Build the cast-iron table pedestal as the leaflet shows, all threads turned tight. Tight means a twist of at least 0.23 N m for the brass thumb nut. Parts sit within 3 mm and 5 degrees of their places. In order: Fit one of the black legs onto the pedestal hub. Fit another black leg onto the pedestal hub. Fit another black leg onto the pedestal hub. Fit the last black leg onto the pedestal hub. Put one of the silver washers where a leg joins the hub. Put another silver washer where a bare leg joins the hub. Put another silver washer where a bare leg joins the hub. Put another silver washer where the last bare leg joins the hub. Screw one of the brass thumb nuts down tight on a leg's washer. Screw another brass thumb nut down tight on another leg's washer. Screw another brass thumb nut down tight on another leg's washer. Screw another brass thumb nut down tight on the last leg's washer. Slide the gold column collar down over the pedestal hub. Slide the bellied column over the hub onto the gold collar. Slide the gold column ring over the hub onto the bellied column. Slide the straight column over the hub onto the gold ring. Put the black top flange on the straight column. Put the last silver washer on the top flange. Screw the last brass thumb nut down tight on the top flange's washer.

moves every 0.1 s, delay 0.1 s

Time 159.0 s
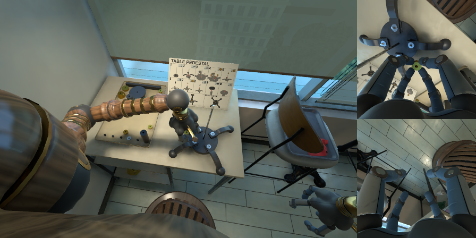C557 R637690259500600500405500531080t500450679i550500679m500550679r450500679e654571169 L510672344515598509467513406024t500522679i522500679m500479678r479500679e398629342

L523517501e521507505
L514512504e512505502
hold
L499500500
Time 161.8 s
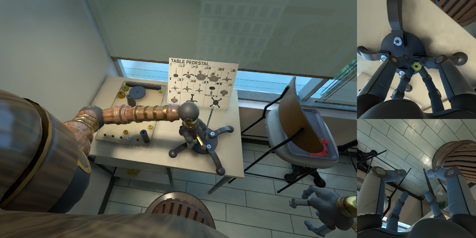C557 R637690259500600500405500531080t500450679i550500679m500550679r450500679e654571169 L520689343517598507466512407024t500522679i522500679m500479678r479500679e405633341

hold
hold
L499503500t500491496i486502493m502511495r513499494
L499507500t500491495r513499493
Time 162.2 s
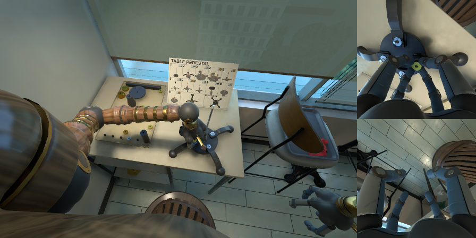C557 R637690259500600500405500531080t500450679i550500679m500550679r450500679e654571169 L520689343517598507466512407024t500522679i522500679m500479678r479500679e405634341

hold
hold
L498502500502500497500
L498502499504500494500
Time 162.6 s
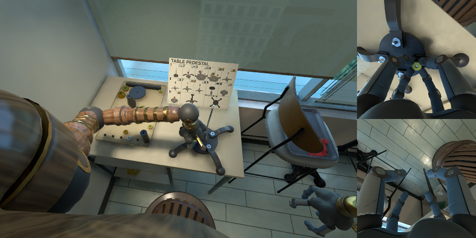C557 R637690259500600500405500531080t500450679i550500679m500550679r450500679e654571169 L520690343517598507466513407023t500522678i522501679m501479678r479500678e405634341

L497502499504500492500
L498502499505503493500e483497492
L499501500508521498500
L499501500512540504500i485502492m500512494r512500495
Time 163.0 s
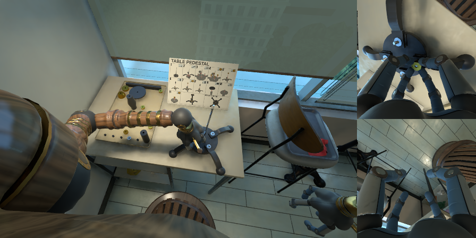C557 R637690260500600500405500531080t500450679i550500679m500550679r450500679e655571169 L520691343527595513462523410023t500521678i522500679m501478679r480500678e398634337

L500502500514548506500
L500501501514550506500e507447541
L499501501515550506500
L499501501515550506500t500493497i487503493m502512493r514499492e517444536
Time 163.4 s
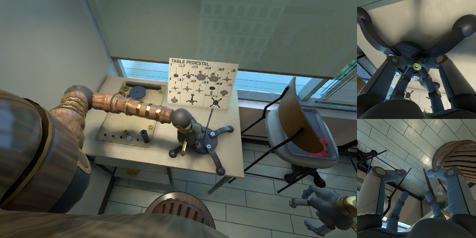C557 R637690260500600500405500531080t500450679i550500679m500550679r450500679e654571169 L520690343527595513412530463022t500521677i521499678m500479679r479500679e398615352

L499501501515550507500
L499501501515550507500i489504494
L499501501514550507500
L499501502514550507500i490505496r516498492e534443523
